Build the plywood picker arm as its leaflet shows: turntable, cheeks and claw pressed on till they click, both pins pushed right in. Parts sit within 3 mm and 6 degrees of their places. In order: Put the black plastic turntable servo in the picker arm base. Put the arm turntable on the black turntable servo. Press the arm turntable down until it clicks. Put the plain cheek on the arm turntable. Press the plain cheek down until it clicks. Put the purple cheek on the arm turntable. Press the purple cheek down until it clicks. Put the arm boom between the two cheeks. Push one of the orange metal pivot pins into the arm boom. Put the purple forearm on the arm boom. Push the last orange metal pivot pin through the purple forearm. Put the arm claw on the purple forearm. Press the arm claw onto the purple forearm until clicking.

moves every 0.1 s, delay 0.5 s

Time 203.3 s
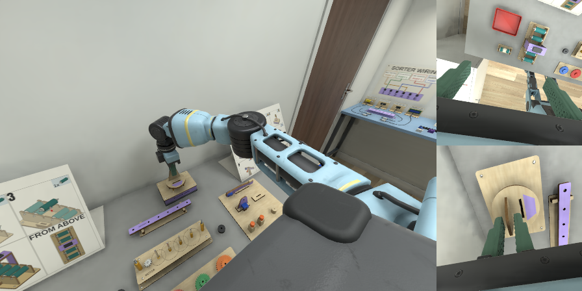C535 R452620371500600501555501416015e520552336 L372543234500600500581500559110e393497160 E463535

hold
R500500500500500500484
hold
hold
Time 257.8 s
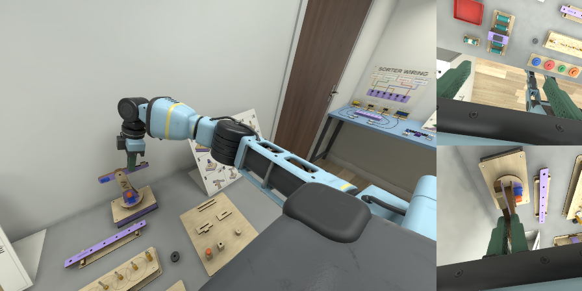C535 R423596352471594482556502417007e510554331 L372543234500600500581500559110e393497160 E463535

R503490502
R508482502501499501500e510489507
R514477501503496500500
R521481496506491499500
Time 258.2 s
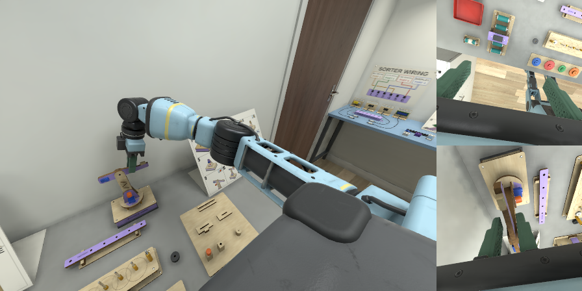C535 R423596351472594482556501417022e509554330 L372543234500600500581500559110e393497160 E463535

R527497486510484497500
R531508480514478497510
R535516475515474496500
R539523469515470495500e534506512
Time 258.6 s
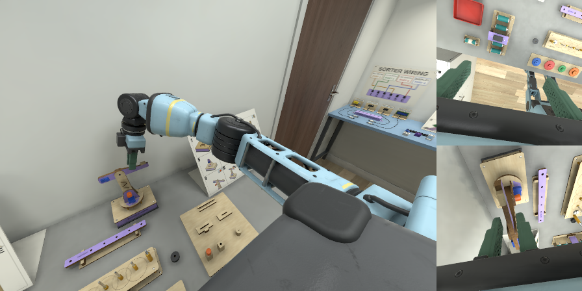C535 R426590352471594483557503418022e513550333 L372543234500600500581500559110e393497160 E463535

R540529465514468494500
R539530465511468494500
R540530465508469494500
R541530465505471494500
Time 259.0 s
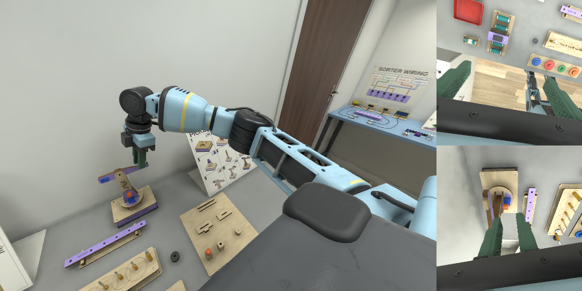C535 R440591344479598496580514442032e527552339 L371543234500600500581500559110e393497160 E463535

R542528465503472494500e523509502
R544527466501474494500e523508502
R545525467499476494500e524509501
R546525468497477494500e525511500
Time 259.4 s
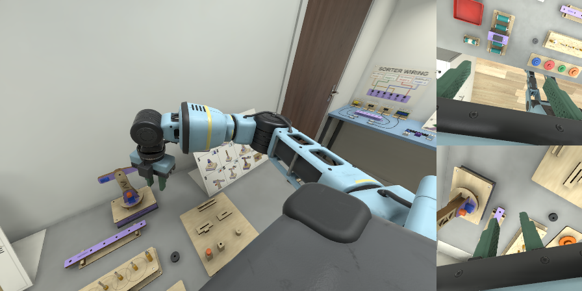C535 R458603328487599506598513489032e540556342 L372542234500600501581500559110e393497160 E463535

R543523470497478495500
R538524473497481496500
R524521483498488498500
R511518492499495498500
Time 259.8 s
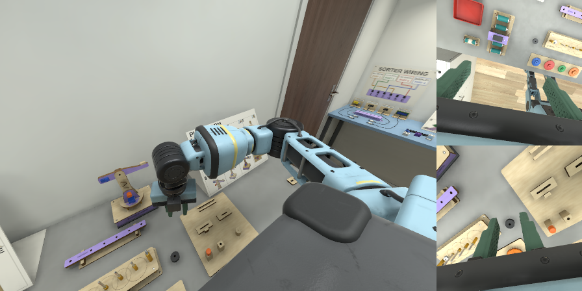C535 R474614315493600506597506525032e550560343 L372543234500600500581500559110e393497160 E463535

R503511498
R500504500
hold
hold
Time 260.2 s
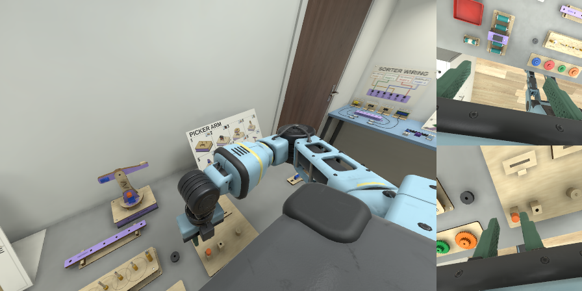C535 R492625303498600501585501553032e559565342 L372543234500600500581500559110e393497160 E463535

R499504499
R498510499501500500500
R498513499
R499514499
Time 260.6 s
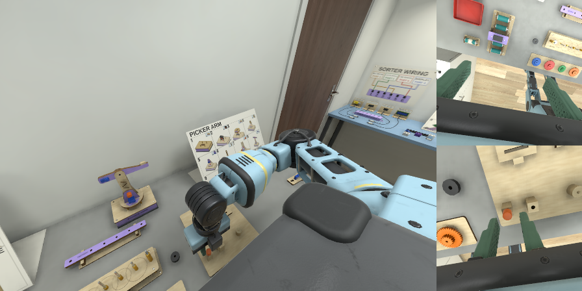C535 R493629302499600501584500555032e559567342 L372543234500600500581500559110e393497160 E463535

R500511500
R500507500
R500504500500500501500
hold
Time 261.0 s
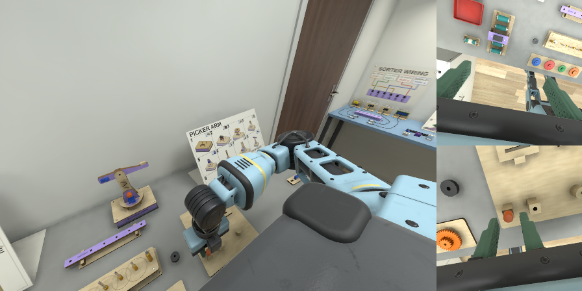C535 R493632301500600501584500555032e558569341 L372543234500600500581500559110e393497160 E463535

hold
R500499500500500500468
hold
hold
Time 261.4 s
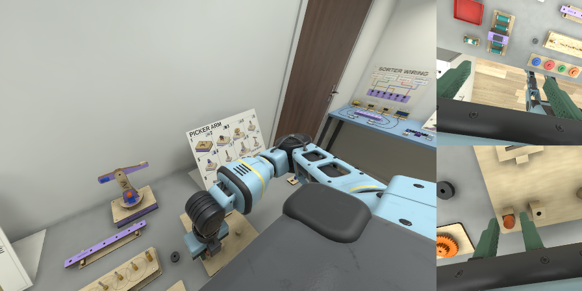C535 R493636301499600501584500555032e558571341 L372543234500600500581500559110e393497160 E463535

hold
hold
hold
R500493500
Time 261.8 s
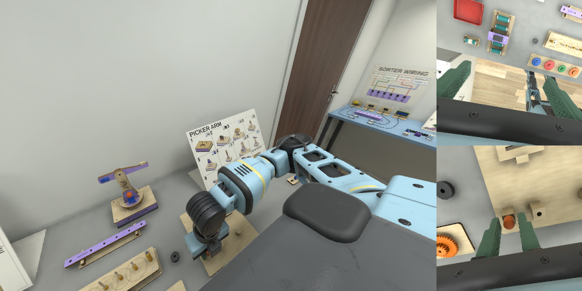C535 R493636301499600501584500555015e558571341 L372543234500600500581500559110e393497160 E463535

R500484500
R500475501
R498469502502500500500
R483470510510502503500
R467475520520504506500e464482502
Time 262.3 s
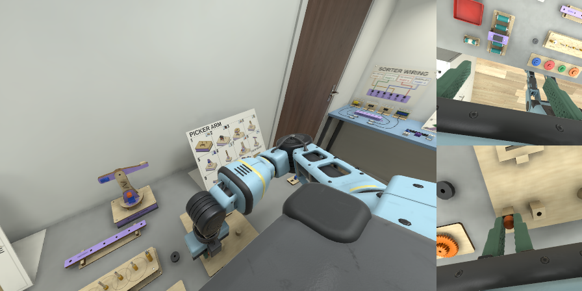C535 R493634301499600501584500555014e558570341 L372543234500600500581500559110e393497160 E463535

R453483528528505509500e451486499
R444487532532505513500e445491494
R442485531532503515500
R441478530531501516500
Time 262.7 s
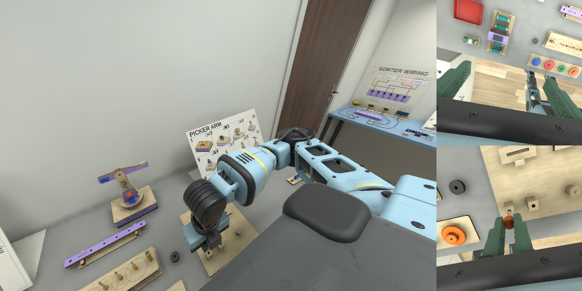C535 R490622303496600508584499554014e555564342 L372542234500600500581500559110e393497160 E463535

R442474527530499517500
R443473524530497519500
R445474521532493522500
R448476519533490524500
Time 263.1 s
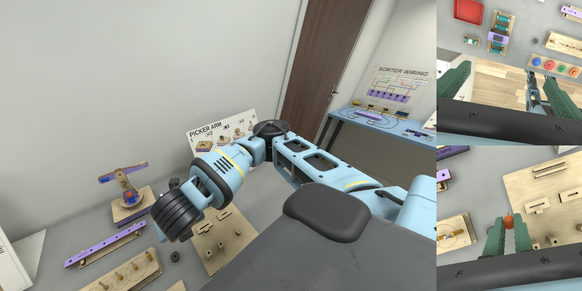C535 R467615316483584551589491545014e533559340 L372543234500600500581500559110e393497160 E463535

R453480517531489523500
R460485516526489520500e481502488
R473492515515493512500
R486498513505497504500
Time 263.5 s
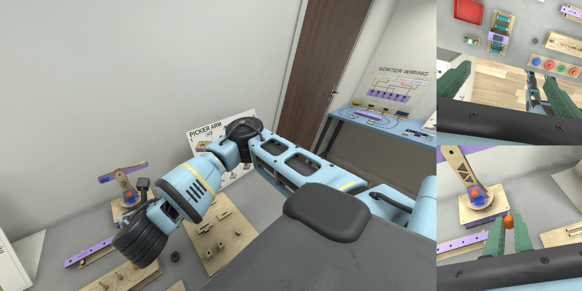C535 R439601328457537582588497547014e516555334 L372543234500600500581500559110e393497160 E463535

R494501508
hold
hold
hold
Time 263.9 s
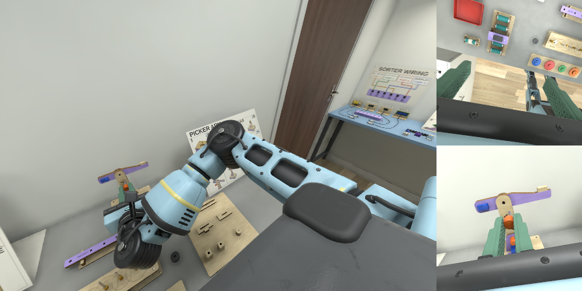C535 R425596334443500582582501557014e508556329 L372543234500600500581500559110e393497160 E463535

R499500501
R497499502
R496498502
R496498502500501500500
R496499503
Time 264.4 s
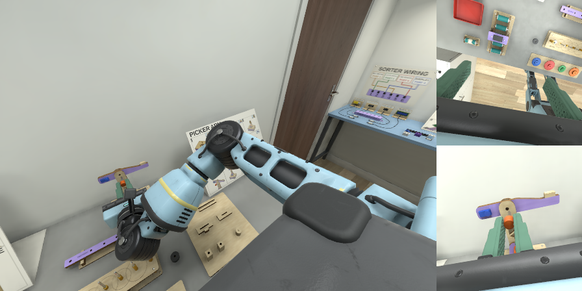C535 R423596336443499582582500557014e508556330 L372543234500600500581500559110e393497160 E463535

R497500503
hold
R499500502
R499500502
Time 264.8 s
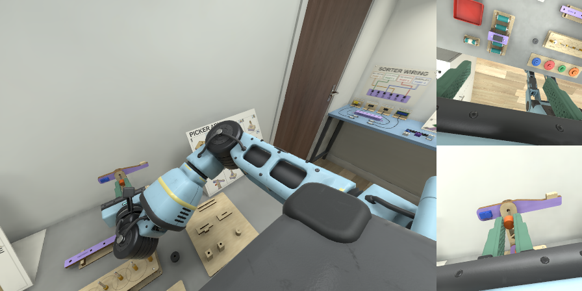C535 R422595337443499582582501557014e508556329 L372543234500600500581500559110e393497160 E463535

R499500502
R499501502
R499501502
hold
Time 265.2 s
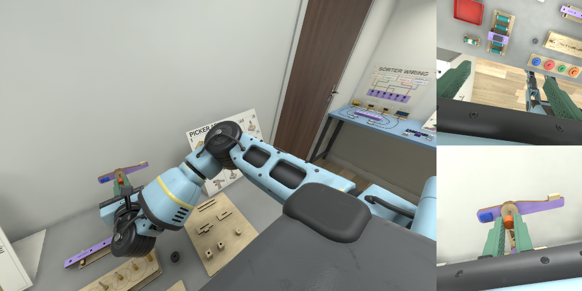C535 R421595338443500582582500557014e507556329 L372543234500600500581500559110e393497160 E463535

R499500501
hold
R499500501
hold
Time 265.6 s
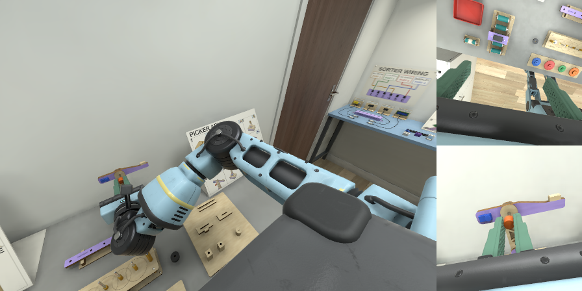C535 R420595339443499582582500557014e507556329 L372543234500600500581500559110e393497160 E463535

hold
hold
R500500501
R499500502
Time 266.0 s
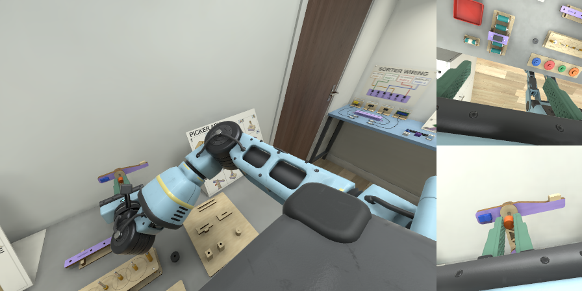C535 R420595339443499582582500557014e507556329 L372543234500600500581500559110e393497160 E463535

R498500503499500499500
R498500504
R498501503
R498501502
R499501502
hold
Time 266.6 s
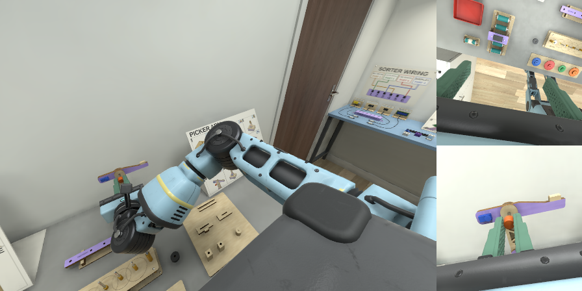C535 R420595340443500582582500557014e507556329 L372543234500600500581500559110e393497160 E463535

R499501501
R499500501
R499500501
R499501501
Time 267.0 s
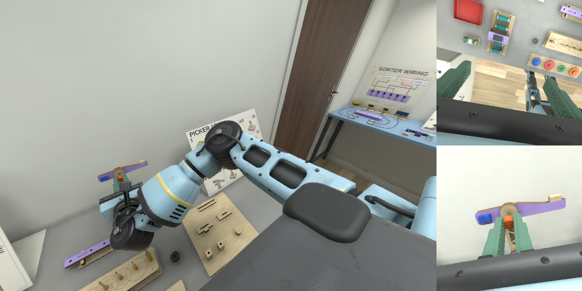C535 R419595341443500582582500557014e508556329 L372543234500600500581500559110e393497160 E463535

R499501501
hold
hold
R500500500
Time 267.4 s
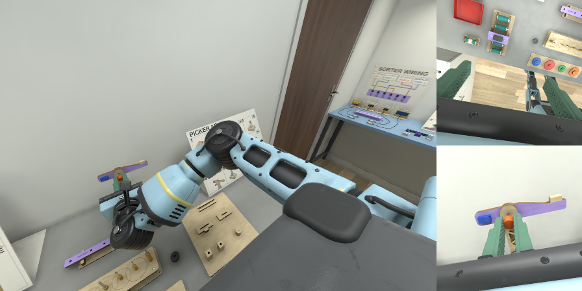C535 R419595341443500582582500557014e508556329 L372543234500600500581500559110e393497160 E463535

R502500498
R503499497
hold
R499499500
hold
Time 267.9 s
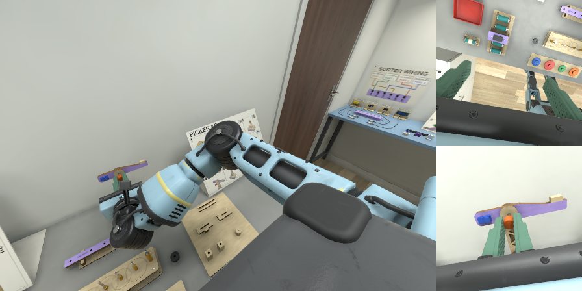C535 R419595341443500582582500557014e508556329 L372543234500600500581500559110e393497160 E463535

R499500501
R499500501
hold
R499499501
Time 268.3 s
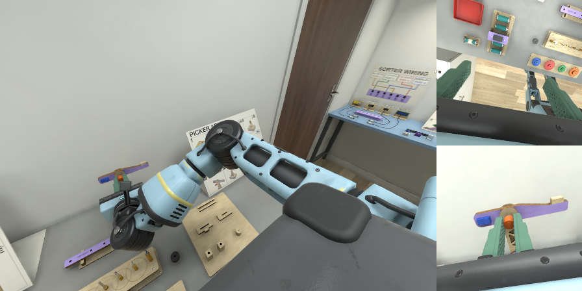C535 R419595341443501582582500557014e508556329 L372543234500600500581500559110e393497160 E463535

hold
hold
R499500501501500501500
hold
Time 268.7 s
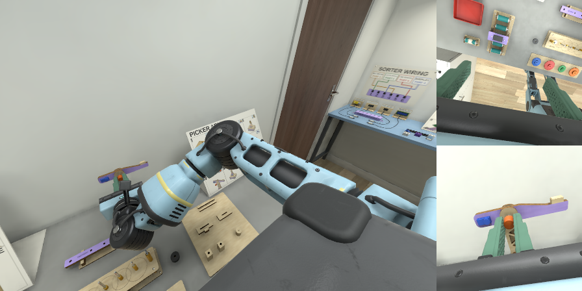C535 R419595341443501582582500557014e508556329 L372543234500600500581500559110e393497160 E463535

hold
hold
R501500500
R501500499
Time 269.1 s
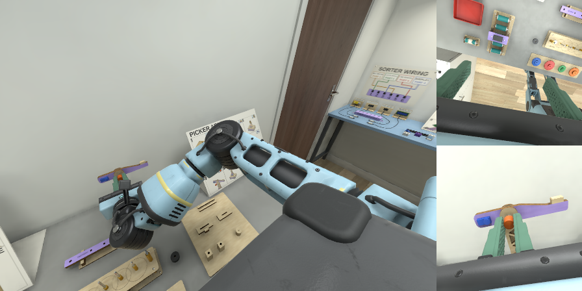C535 R418595342443500582582500557014e508556329 L372543234500600500581500559110e393497160 E463535

R501500500
R499500502
R497500504
R497500505
R497500505
R497500505
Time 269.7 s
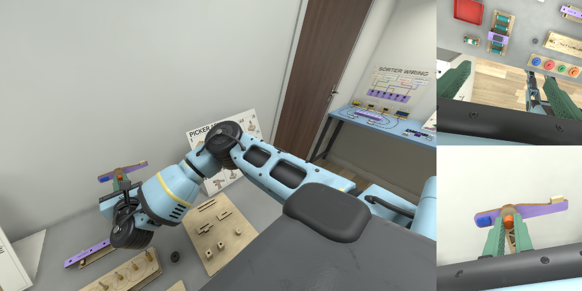C535 R419595341443500582582500557014e508556329 L372543234500600500581500559110e393497160 E463535

hold
R499500500
R500500499
hold
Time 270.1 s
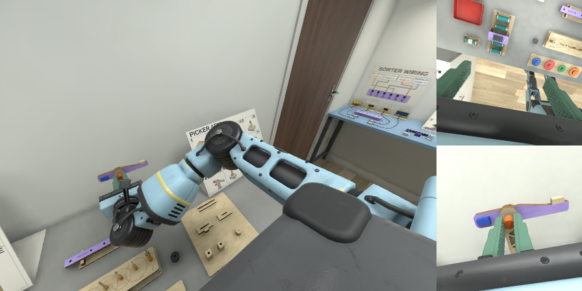C535 R418595343443500582582500557014e508556329 L372543234500600500581500559110e393497160 E463535

hold
hold
R501500499
R502500497
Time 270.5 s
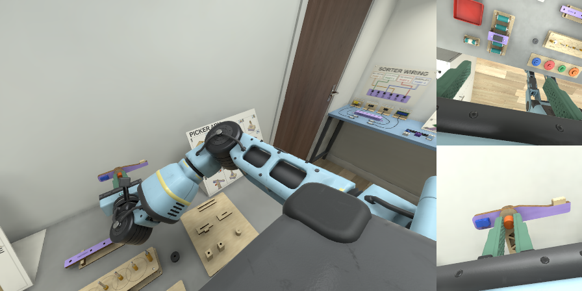C535 R417595344443500582582500557014e507556329 L372543234500600500581500559110e393497160 E463535

hold
R499500501
R498500504
hold
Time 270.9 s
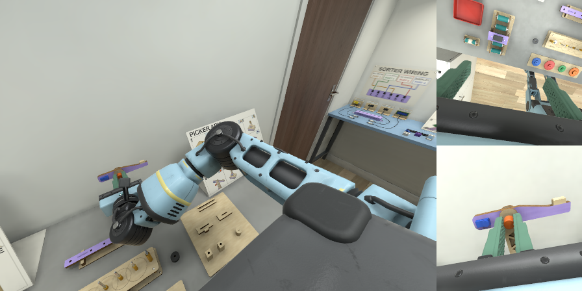C535 R417595344443500582582500557014e508556329 L372543234500600500581500559110e393497160 E463535

hold
R500500499
hold
hold
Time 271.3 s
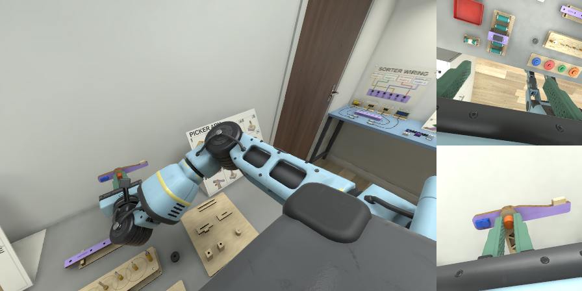C535 R417595344443500582582500557014e508556329 L372543234500600500581500559110e393497160 E463535

hold
hold
R500500501
R499500502
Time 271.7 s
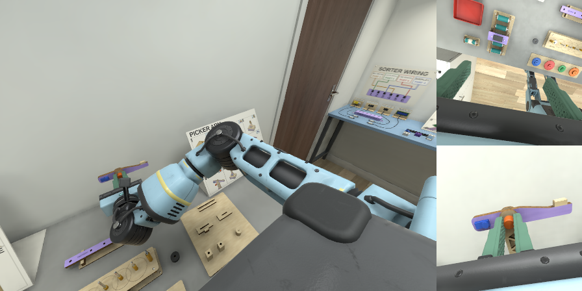C535 R417595344443500582582500557014e508556329 L372543234500600500581500559110e393497160 E463535

hold
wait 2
R500500500
R500500500500500500516
hold
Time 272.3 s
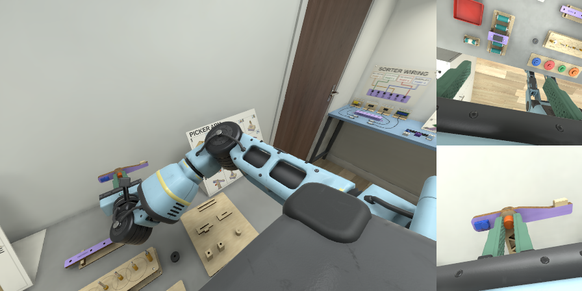C535 R417595344443500582582500557014e508556329 L372543234500600500581500559110e393497160 E463535

hold
hold
R501500498e499496499
R505500493
R511500487499500500500
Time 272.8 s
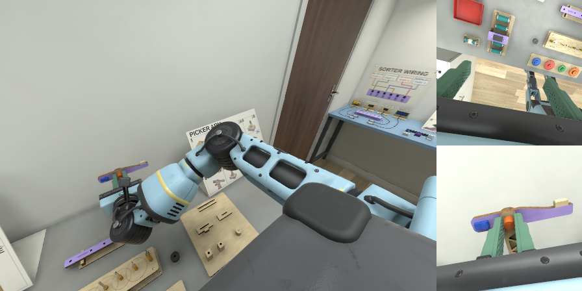C535 R417595344443500582582500557030e508556329 L372543234500600500581500559110e393497160 E463535

R520503484497502499500
R530505487493505499500
R542511497484510499500
R553517508477515498532
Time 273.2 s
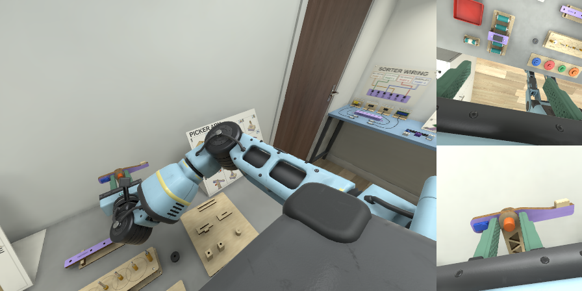C535 R417595344443500582582500557030e507556329 L372543234500600500581500559110e393497160 E463535

R558521517473518497500e539505519
R558522522471519497500
R557522523471520497500
R557522523471519497500
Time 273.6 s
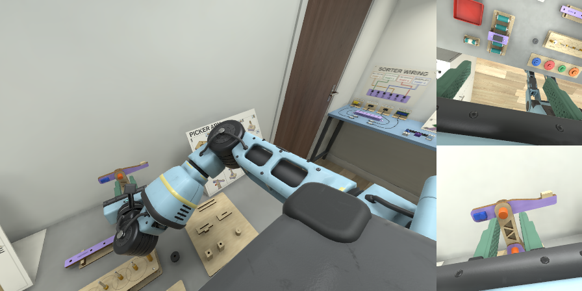C535 R428597338448508585585505552030e513557333 L372543234500600500581500559110e393497160 E463535

R557520522473518498500
R557517521476518498500
R557515520478517499500e553496502
R557514518479516500500
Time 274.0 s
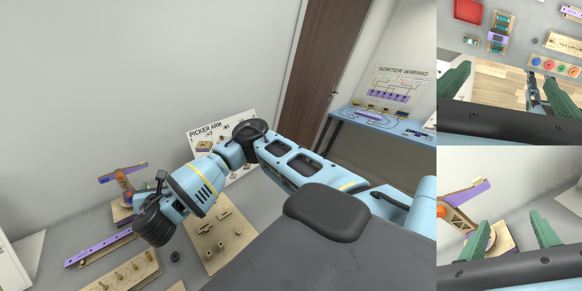C535 R453606345472545584596517523062e533559340 L372543234500600500581500559110e393497160 E463535

R557513518481516500500
R557512517483515499500
R557510517485515500500
R557509516486514500500
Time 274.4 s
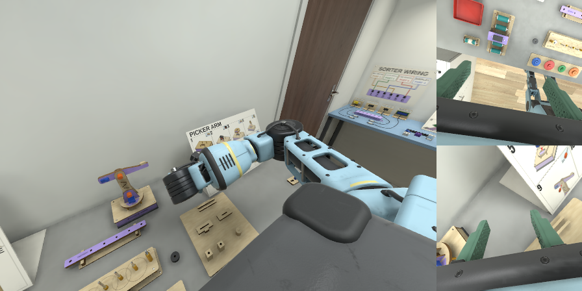C535 R482615356496579562598516485062e557560343 L372543234500600501581500559110e393497160 E463535

R557508516487514500500
R556507515488514501500
R557507515489513501500
R557506514490513501500
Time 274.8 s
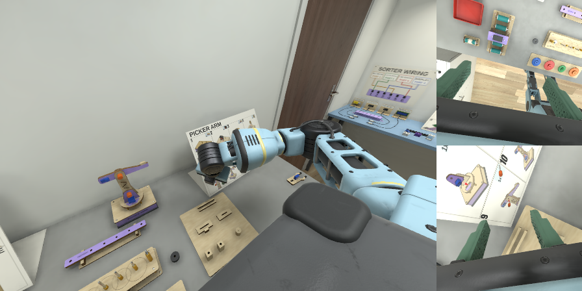C535 R507621364508592538591509459062e579559339 L372543234500600500581500559110e393497160 E463535

R557505513491513502500
R557505513491513502500
R557504512493513503500
R558503510495512503500
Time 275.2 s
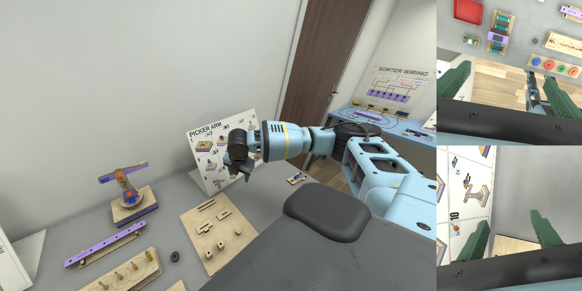C535 R530624370512597520581502442062e597557332 L372543234500600501581500559110e393497160 E463535

R558500508498512504500
R556500506500511505500
R553503505501511505500
R543507503502509504500
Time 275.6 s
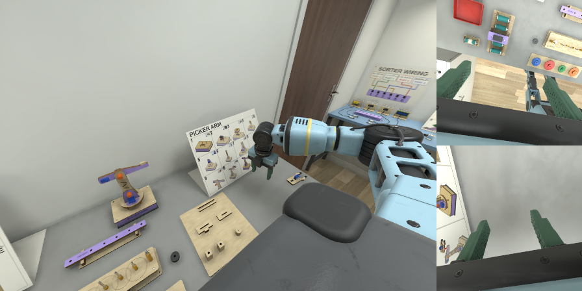C535 R555626376511599503568495427062e608555324 L372543234500600501581500559110e393497160 E463535

R525511502502505502500
R509513501
R502508500
R500502500500500500500
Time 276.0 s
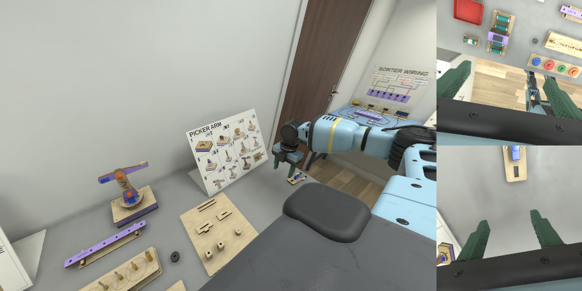C535 R584627379503600499553498415062e618551314 L372543234500600501581500559110e393497160 E463535

hold
hold
hold
hold
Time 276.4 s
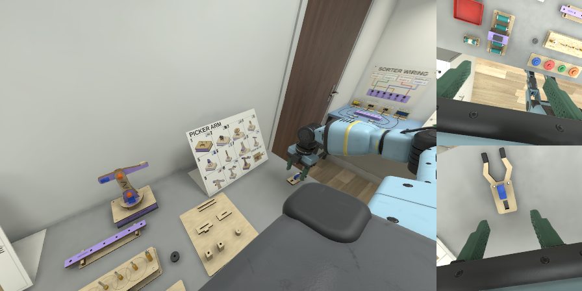C535 R591632379501600501549500413062e620551312 L372543234500600500581500559110e393497160 E463535

R499500500
hold
hold
R500504501
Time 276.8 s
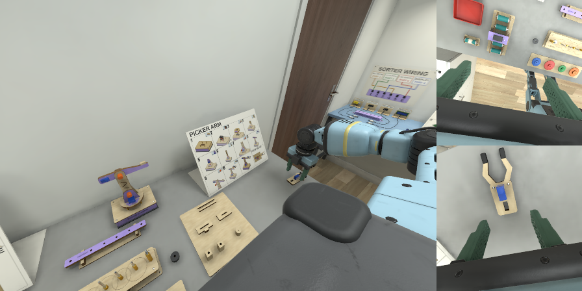C535 R591632379501600501549500413062e620551312 L372543234500600500581500559110e393497160 E463535

R501510502
R502518503
R502523504501500501500
R501522503
R501517502
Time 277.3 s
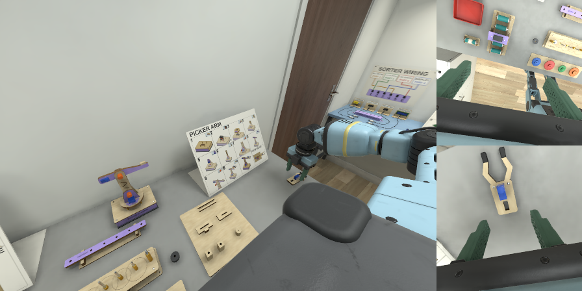C535 R591632380501600501549500413062e619551313 L372543234500600500581500559110e393497160 E463535

R501512500
R501507500
R500503500
hold
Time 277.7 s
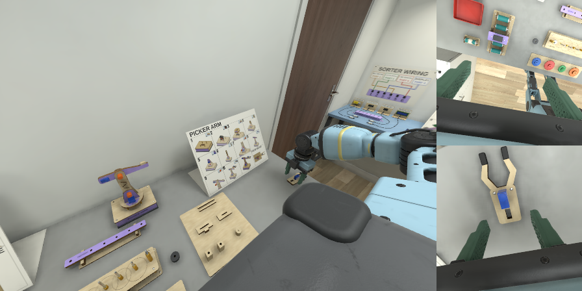C535 R591641381500600501549501413062e617553315 L372543234500600500581500559110e393497160 E463535

hold
R500500500500500500460
R500500500500500500460
R500500500500500500460
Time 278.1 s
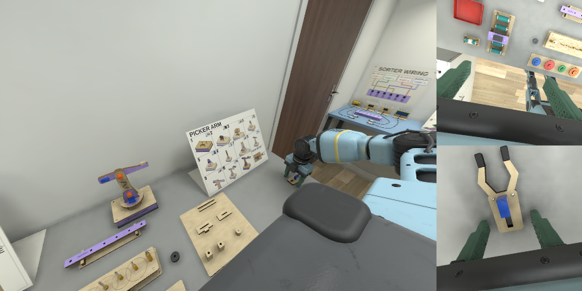C535 R591645381500600501549501413062e616554316 L372543234500600500581500559110e393497160 E463535

R500500500500500500460
hold
hold
hold
hold
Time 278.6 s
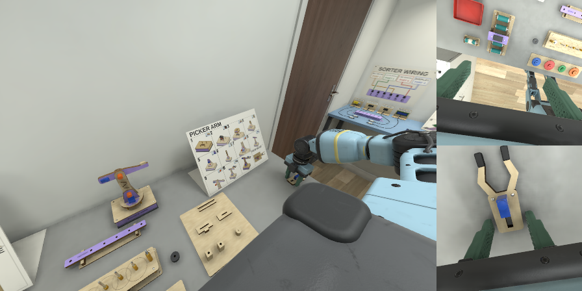C535 R591645381500600502549501413036e616554316 L372543234500600500581500559110e393497160 E463535

R499492500
R497484500
R488481498
R476481496499500501500
R463482494498500502500
R453484492497499502500
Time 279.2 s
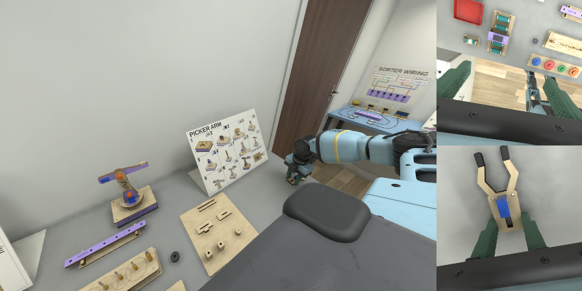C535 R591644381500600502549501413036e616554316 L372543234500600500581500559110e393497160 E463535

R446486491497499503500
R442487491497500503500
R442487490497500502500
R442486490498499502500
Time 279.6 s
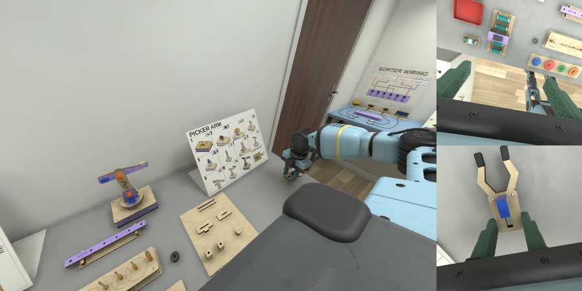C535 R578634379498600500549501413036e617553316 L372543234500600500581500559110e393497160 E463535

R442484489498499502500e476503519
R444483489498499502500e474501519
R444480489498499502500
R445480488
